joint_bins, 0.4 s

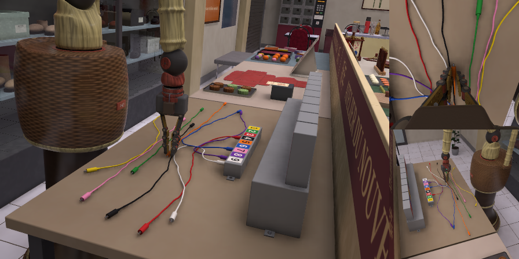R joints 15 26 47 100 1 7 67, 439 -108 23, 0 0 -100, -99 -12 0, 11. Torso joints 348. Base. Camera 838 -1136 486, -28 90 -34, 94 32 7

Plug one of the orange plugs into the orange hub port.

127 123 127 131 129 130 121 0 128 128 128 128
